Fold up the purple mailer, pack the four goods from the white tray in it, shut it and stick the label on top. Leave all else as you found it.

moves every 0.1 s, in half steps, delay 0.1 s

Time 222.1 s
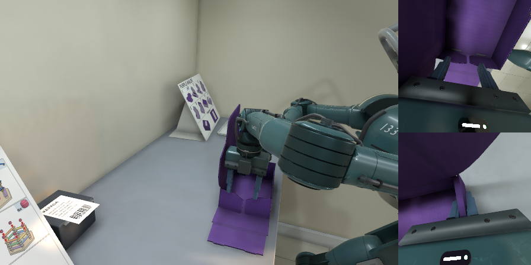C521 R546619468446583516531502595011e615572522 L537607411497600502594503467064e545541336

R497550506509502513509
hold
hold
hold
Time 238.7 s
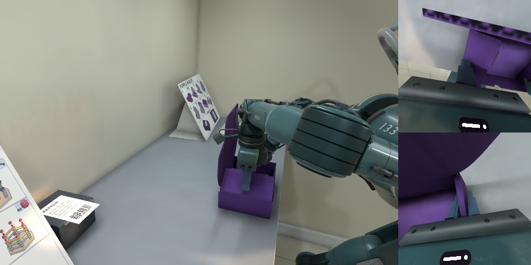C521 R546619468447583516529501596014e615572523 L539600407500600500531500595000e547534334

L489496506511500512540
L481490510522498525540
L474490511531498529540
L469498514537496528540e516508444
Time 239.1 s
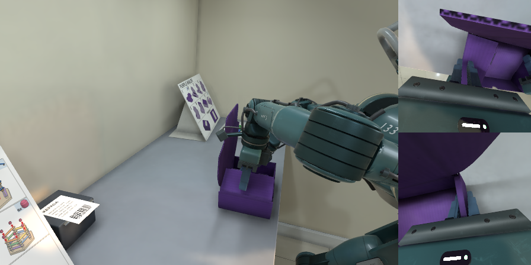C521 R546619468447583516529501596014e615572523 L536598408486598513531491595022e549534327

L466508513541494526532
L468516512544490524500
L472526508545490521500
L478530505542490519500
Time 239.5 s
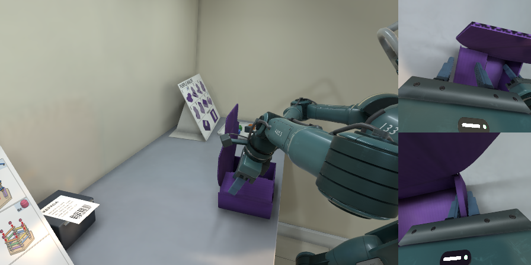C521 R546619468447583516529501596014e615572523 L530600410468585541529468590054e552540315

L489528508533490516500
L498522517523490513500
L508512537507494510500
L512506548492498506500
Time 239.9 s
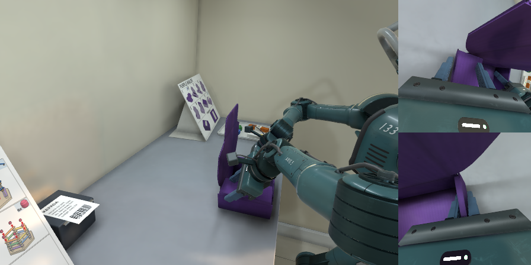C521 R546619468447583516529501596014e615572523 L530604414457574552527456585054e552547312

L509512538477500508500e469472579
L502524517467502510500
L500532504463502511500
L498534501464500510500
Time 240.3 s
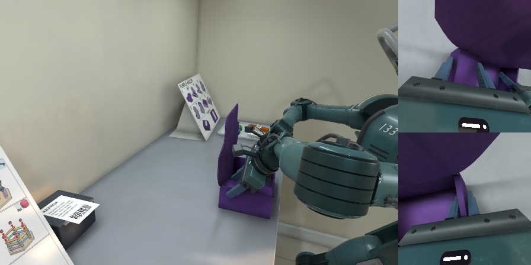C521 R546619468447583516529501596014e615572523 L531607419453579539530472591054e547543324

L498524501477500508500
hold
hold
hold
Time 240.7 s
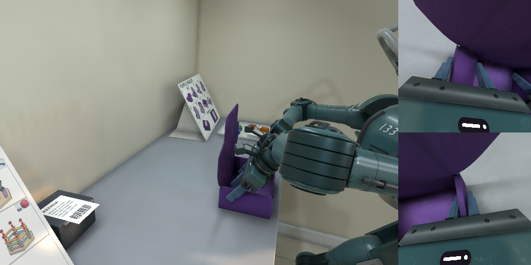C521 R546619468447583516529501596014e615572523 L531611419449581529531486594054e545541334

hold
L494516492490500503490
L491530482482500505490
L491536478480500506490
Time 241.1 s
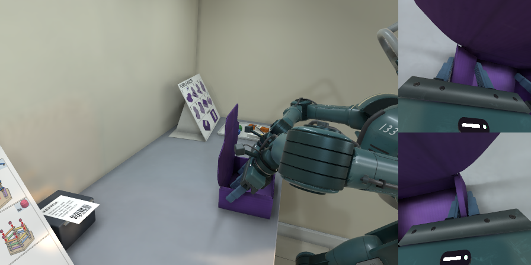C521 R546619468447583516529501596014e615572523 L531612418448582526531490594046e545541335

L491534478484500504464e497500515
L493522486
L495516494496498500500
L495516494
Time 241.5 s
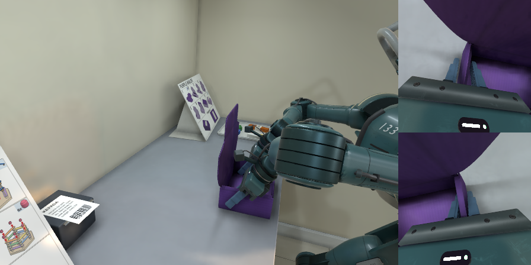C521 R546619468447583516529501596014e615572523 L530617415446582519532499595023e544542338

L495516494
L496518497
L497524499
L497530499
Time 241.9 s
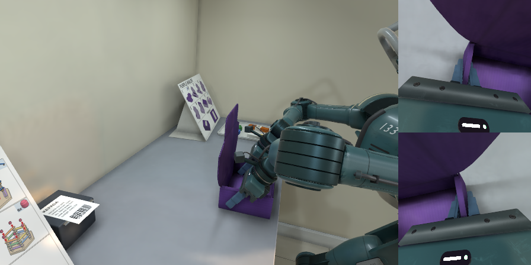C521 R546619468447583516529501596014e615572523 L530618414445582518531499595010e544543338

L497536499498500496497
L497538499
L497542499
L497544499
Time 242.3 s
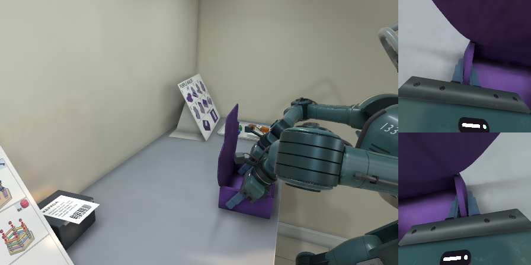C521 R546619468447583516529501596014e615572522 L530619414445582518530500595009e543543338

hold
hold
hold
hold
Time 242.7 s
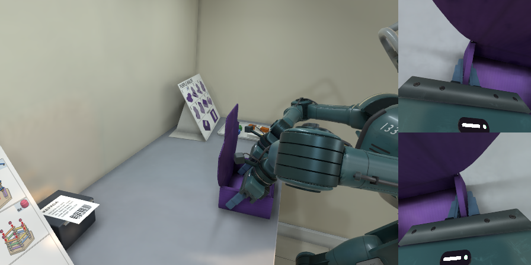C521 R546619468447583516529501596014e615572522 L530619414445582518530500595009e543544338

L496542500499502498500
hold
hold
hold
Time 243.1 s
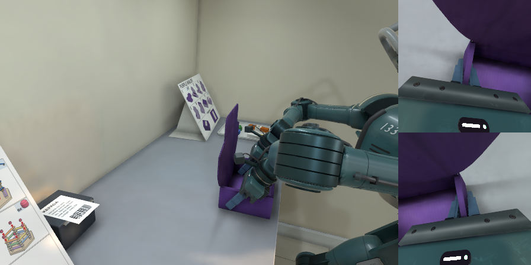C521 R546619468447583516530501596014e615572522 L530619414445582518530500595009e543544338

hold
hold
hold
hold
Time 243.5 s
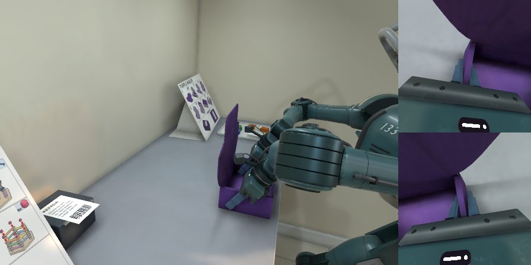C521 R546619468447583516530501596014e615572522 L530619414445582518530500595009e543544338

hold
hold
hold
hold
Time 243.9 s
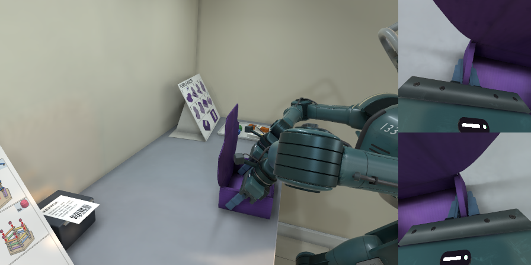C521 R546619468447583516530501596014e615572522 L530619414445582518530500595009e543544338

L496538500499502498504
hold
hold
L496532500501500502497
L493532499
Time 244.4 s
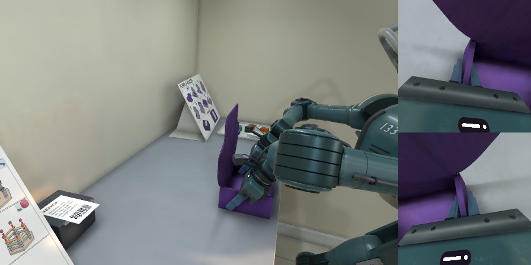C521 R546619468447583516530501596014e615572522 L530620414448583518531499595013e543544338

hold
hold
hold
hold
L493534499
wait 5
L493534499501500506497
hold
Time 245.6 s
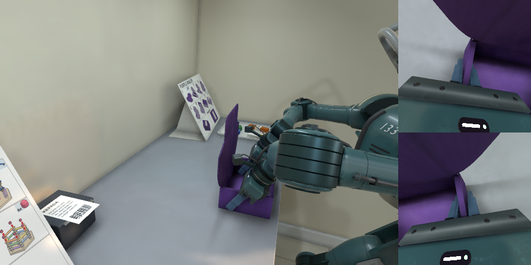C521 R546619468447583516530501596014e615572522 L531620414448584517531499595011e543544338

hold
hold
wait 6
L493534499499502507506
L492532497495502507500
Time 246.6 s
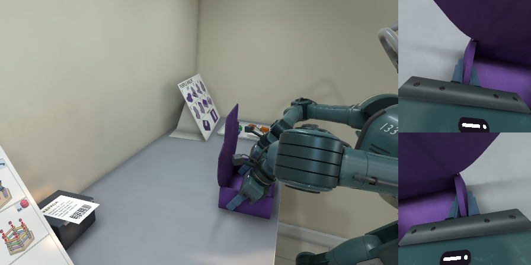C521 R546619468447583516530501596014e615572522 L530620414448584517531500595010e543544338

L491532496493500508500
L490530494494500510500
L490530494494500510500
L490530494492500511500
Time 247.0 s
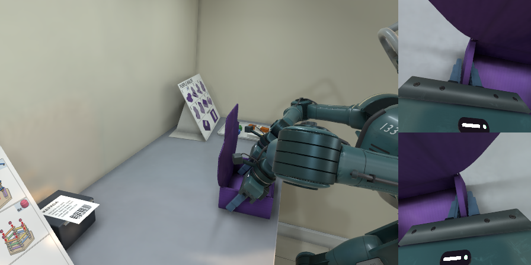C521 R546619468447583516530501596014e615572522 L530620414447584513532505595015e543543340

L490530494492500511500
L490532494494500510500
hold
L490532494496498509500
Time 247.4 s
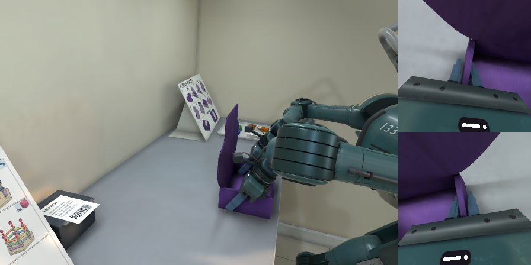C521 R546619468447583516530501596014e615572522 L530620413447584511533508594016e543543341

hold
hold
R496520502 L492524497504496507500
R496514502 L494516501509496504500
R495506503 L493506504511496503500e500504491
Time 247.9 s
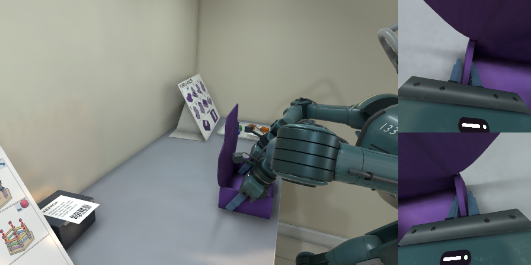C521 R546619468447583516530501596014e615572522 L530620414447584513532506594015e543543341

R497500506 L497496511513498502500e502496495
R506498533 L505496536
R515500560 L516498561
R523502569 L524498571
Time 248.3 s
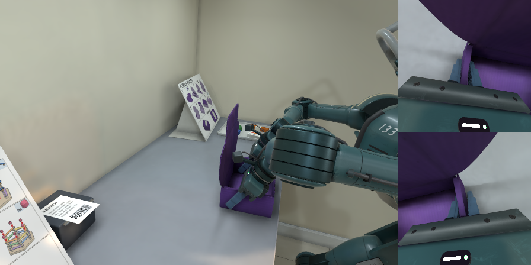C521 R547618472446583517530500595014e617571524 L531619418447583517531500595015e543543341

R524500558 L522496559502500504500
R523486531 L527476529
R524468508 L535454502e509468509
R531448490 L546430485e514450493
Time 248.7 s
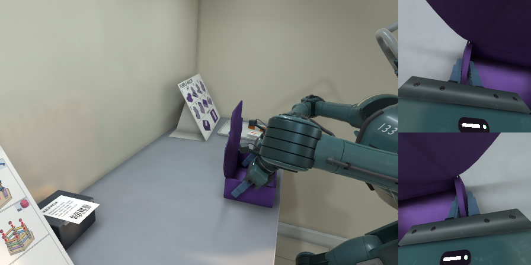C521 R552616482446582517530500595014e629569530 L537616428446582518531500595015e543543353

R540438486 L550422478e516446483
R542438489 L533436464499500498500
R538444498499502498500 L512456446497500495500
R530456518498506496500 L491472419496500493500
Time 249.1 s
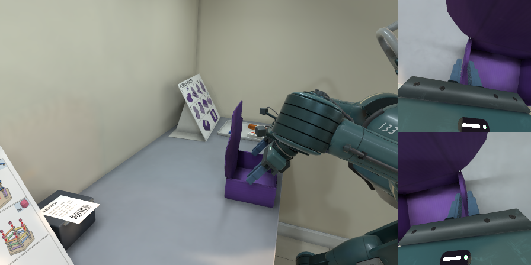C521 R561604479445582517530500595014e632564532 L545601422447583518531500595015e546533348

R523462540497512495500 L480478398495500491500
R523466560496516493500 L474482385496500488500e538510358
R523466574496518493500 L473482383496500488500
R525464582495520491500 L473480383496502488500
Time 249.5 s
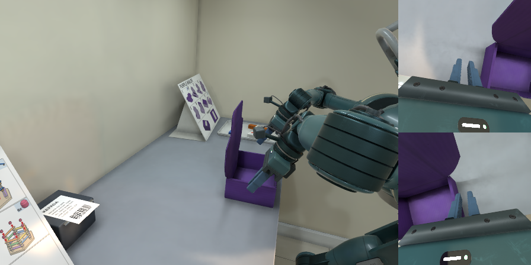C521 R566595489450584520538501592014e640560534 L541596400452586516532500595015e551533323

R525462582495520491500 L473480383496502488500
R525462582495520491500 L473480383494500489500
R526464584497520490500 L473480383494500489500
R526464584497520490500 L471478384495500491500
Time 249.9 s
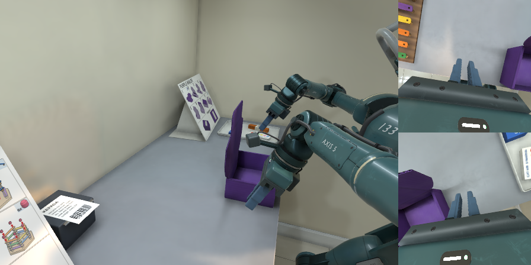C521 R571587506459588523551502586014e652558535 L535591376459590514533500594015e566542296

R524462580495520491500 L470480383497500490500
R523466574496518493500 L473480388496500488500
R520470564496516493500 L475482396494502489500
R514480549499512494500 L480484418
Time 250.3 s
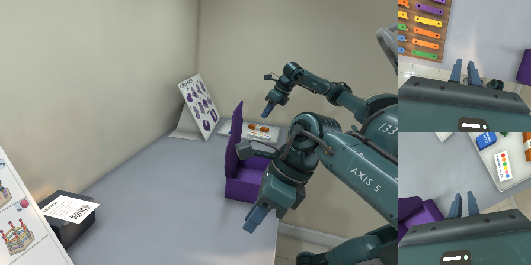C521 R577579522467591525562501578014e659556535 L529587352466593513533499594015e582553282

R510486533500508496500 L485490442497500495500
R504494516 L491494471
R501498506500502500500 L496498488
hold
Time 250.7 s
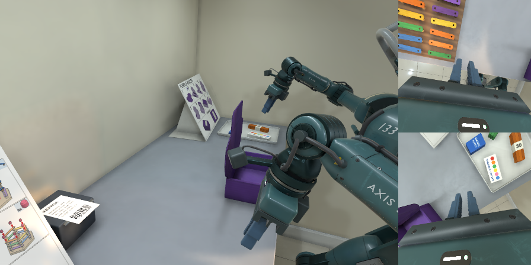C521 R578577528471592526566500575014e660556535 L527585341469594512534499594015e587558279

hold
hold
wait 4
B500498500
B500494500
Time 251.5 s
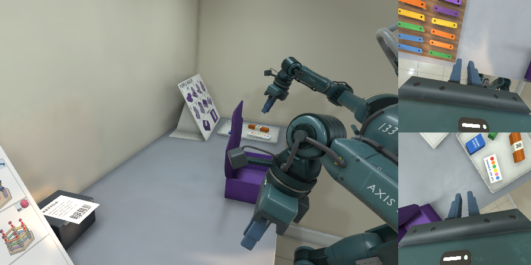C521 R578577528471592526566500575014e660556535 L527585341469594512534500594015e587558279

B500487500
L501498502 B500480500
B500474500
B500469501
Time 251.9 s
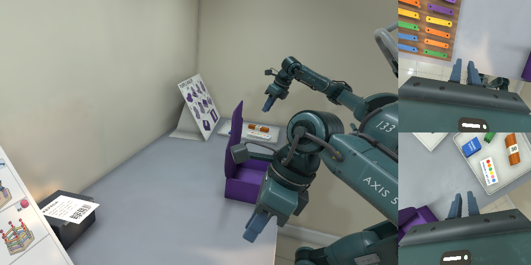C521 R580577534471592526566500575014e662556540 L529585347469594512534499594015e589558283

B500466501
B500465500
B500466500
B500467500
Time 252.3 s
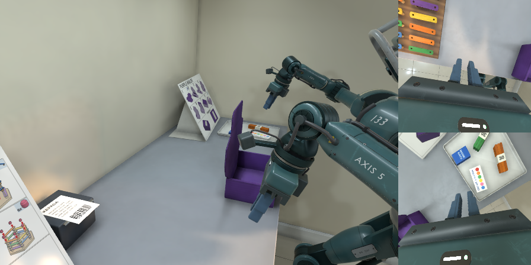C521 R585577547471592526566500575014e666556553 L534585360469594512534500594015e594557296

B500470501
B500474500
B500480500
B500487500
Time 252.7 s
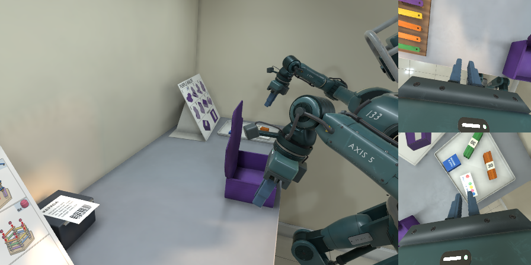C521 R589577559471592526566500575014e670556565 L538585372469594511533500594015e598557308

hold
hold
hold
hold
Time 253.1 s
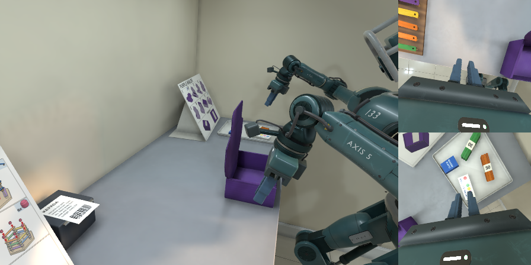C521 R589577561471592526566500575014e671556568 L539585374469594511533500594015e599557311

hold
hold
R498536501495496496540
R496574505492490489540
R495608507487488484540
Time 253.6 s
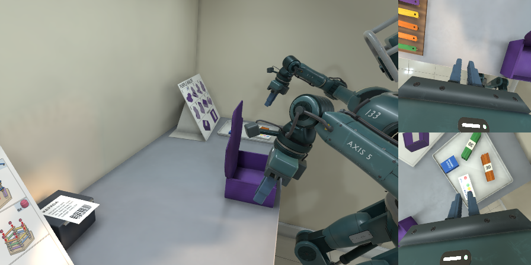C521 R589579561471593525565500576018e671557568 L539585373469594512533500594015e599557311

R493618508486486482540
R495602507488488486534
R496572505492490489500
R498536501
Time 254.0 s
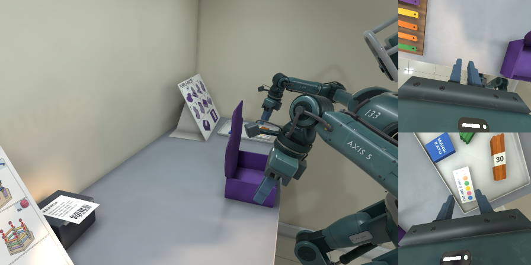C521 R588603563482597513557500582058e671561568 L539585374469594511533500594015e599558311

hold
hold
hold
hold
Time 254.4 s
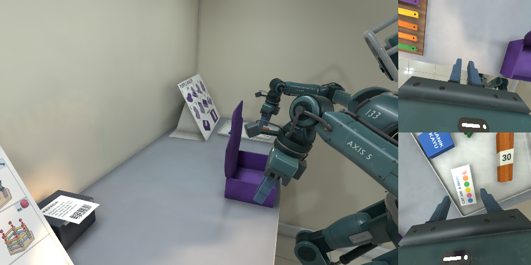C521 R588606563483598512556500583070e671562568 L539585374469594512533500594015e599558311

R500500500
hold
R500498500
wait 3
R493530504
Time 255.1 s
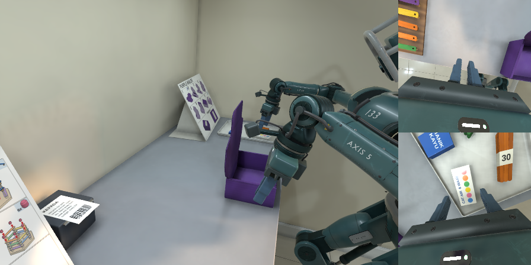C521 R588606563483598512556500583070e671562568 L539585374469594512533500594015e599558311

R489560508
R489568510
R492554506
R495532503
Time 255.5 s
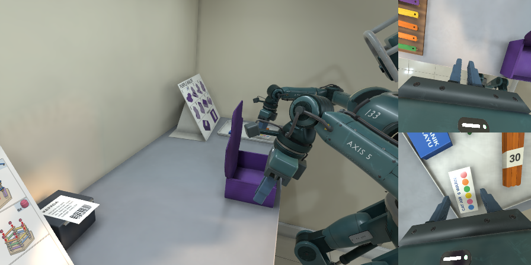C521 R586616564483598512556500583070e669564568 L539585374469594511533500594015e599558311

hold
hold
hold
R500500500500500500471
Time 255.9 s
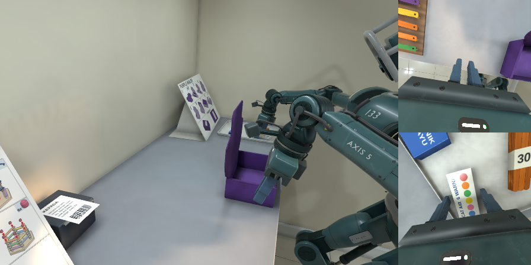C521 R585620564483598512556500583070e669565568 L539585374469594512533500594015e599557311

hold
hold
hold
hold
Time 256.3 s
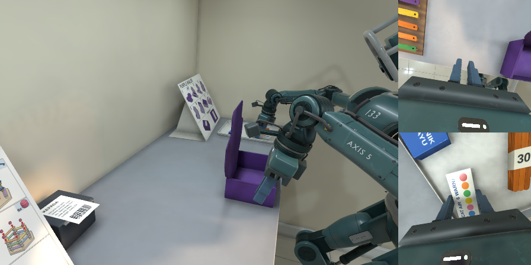C521 R585620564483598512556500583050e669565568 L539585374469594512533500594015e599558311

hold
R500484500
R500454500500500500492
R499420498
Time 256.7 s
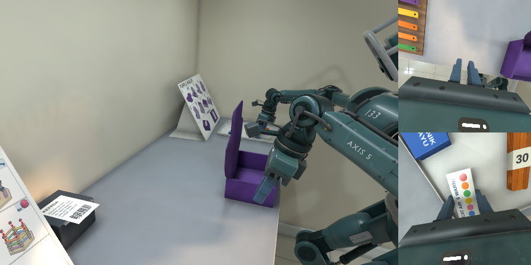C521 R585617564483598512556500583048e669565568 L539585374469594511533500594015e599558311

R499396494e490474503
R498400474500498500500e480476501
R495422444500494500500e477482499
R494454411499490498500e468486499
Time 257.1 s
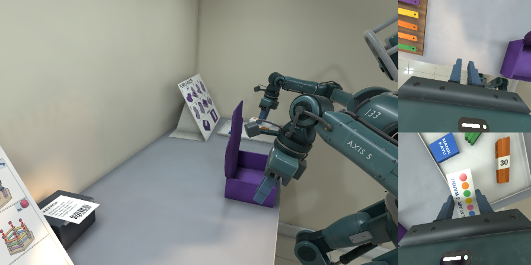C521 R585598561482598512555500583048e667560568 L539585374469594511533500594015e599557311

R494476388500488500500
R494488377500488500500
R495492374499488498500
R493492375497488499500
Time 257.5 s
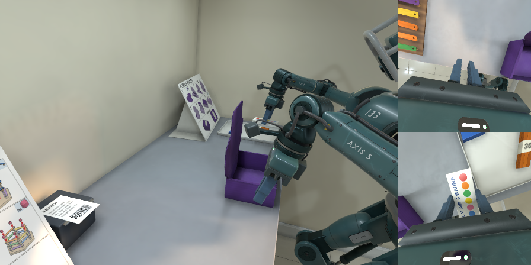C521 R584593537482598511548499588048e659558568 L539585374469594511533500594015e599557311

R493492375498488501500
R489494375498488501500
R481498377500488500500e397484459
R469502381500490500500e394484449
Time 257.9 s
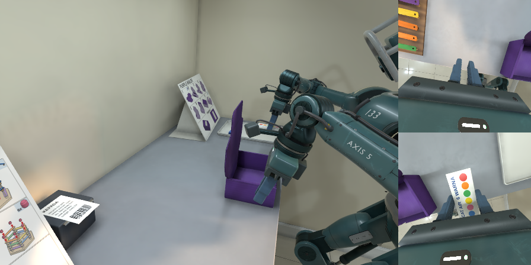C521 R581591508481598509540500592048e635556561 L539585374469594511533500594015e599557311

R457506383500494500500e393486438
R450512386497494499500e395498424
R445514386498494501500e403500418
R446514388498494501500e413500412
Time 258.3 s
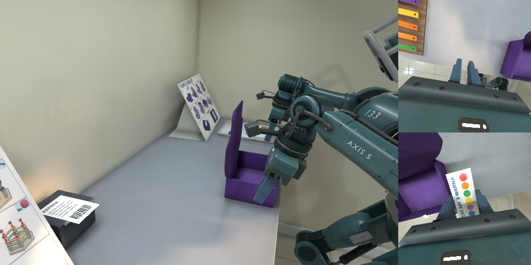C521 R573593486481598508536500593048e618554550 L539585374469594511533500594015e599557311

R446514388e424494406
R445514391498496501500e433496402
R446512393499494503500e442500402
R455510409499494503500
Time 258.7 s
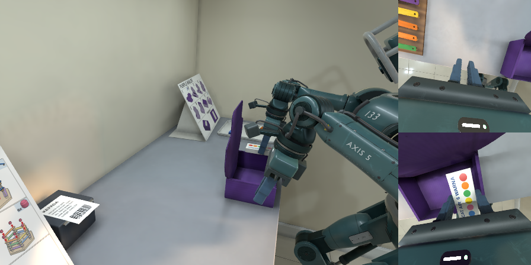C521 R560596460481598507532500595048e598553525 L539585374469594511533500594015e599558311

R466510434
R478506462
R490502485500498500500
hold
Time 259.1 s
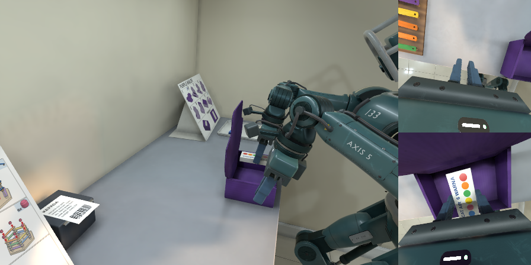C521 R555597450480598506531500595048e594554515 L539585374469594511533500594015e599557311

hold
hold
hold
R499532503
R498564505
